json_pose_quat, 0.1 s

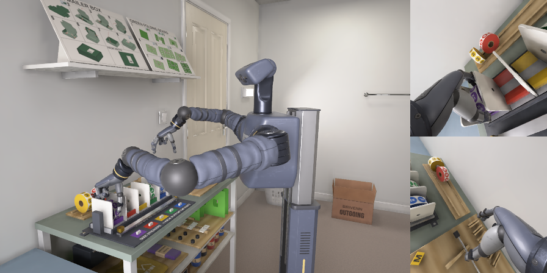R 480 -332 193, 0 0 -100, 100 -1 0, 90, tips 15 -6 124, 24 99 126, 7 99 125, -10 40 66, -21 39 59. L 630 108 79, 8 15 -99, -88 47 0, 76, tips 15 -1 124, 24 -92 125, 6 -91 125, -11 -42 56, -22 -42 50. Base. Camera 300 1069 492, -2 -99 -16, -100 2 0
{"right": {"position": [0.480, -0.332, 0.193], "rotation": [0.000, 0.711, 0.703, 0.001], "gripper": 0.090, "thumb": [0.015, -0.006, 0.124], "index": [0.024, 0.099, 0.126], "middle": [0.007, 0.099, 0.125], "ring": [-0.010, 0.040, 0.066], "little": [-0.021, 0.039, 0.059]}, "left": {"position": [0.630, 0.108, 0.079], "rotation": [0.073, -0.513, 0.854, 0.041], "gripper": 0.076, "thumb": [0.015, -0.001, 0.124], "index": [0.024, -0.092, 0.125], "middle": [0.006, -0.091, 0.125], "ring": [-0.011, -0.042, 0.056], "little": [-0.022, -0.042, 0.050]}, "base": [0.000, 0.000, 0.000]}

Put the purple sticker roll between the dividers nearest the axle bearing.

{"right": {"index": [0.024, 0.100, 0.126], "little": [-0.022, 0.039, 0.059]}, "left": {"position": [0.630, 0.108, 0.091], "gripper": 0.084, "thumb": [0.015, 0.004, 0.124], "index": [0.024, -0.097, 0.125], "middle": [0.006, -0.097, 0.125], "ring": [-0.011, -0.043, 0.057], "little": [-0.021, -0.041, 0.052]}}
